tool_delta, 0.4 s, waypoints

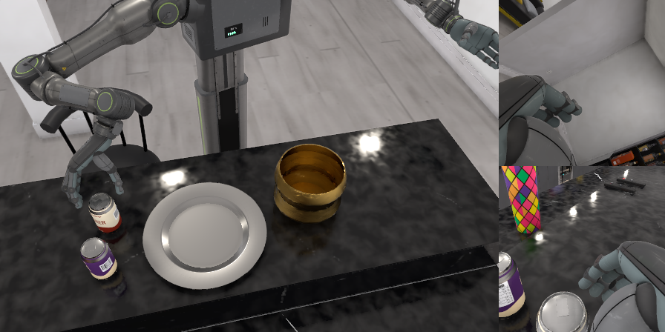R -401 871 645, 19 87 -45, -92 0 -39, 89, tips 18 2 148, 25 109 149, 5 108 149, -15 109 145, -33 110 129. L 698 690 1048, -26 -8 -96, -95 -14 27, 114, tips 18 13 147, 25 -124 148, 5 -124 149, -15 -125 145, -33 -123 122. Camera 2085, 0 76 65, 100 0 0

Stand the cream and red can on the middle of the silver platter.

R505499530500500500490t500505500i500496500m500498500r500500500l500500500 L500500500500500500500
